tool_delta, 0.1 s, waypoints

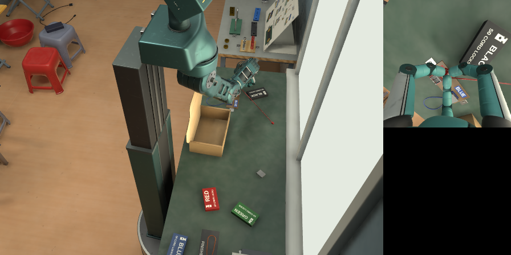R 242 1337 1408, 3 99 15, 25 14 -96, 8, tips 0 -13 136, 11 6 136, -10 6 136. Base. Camera 2180, -1 76 64, 100 2 0

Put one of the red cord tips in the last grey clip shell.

R451451507489497521492t500503498i497498498m504498497 B500500500
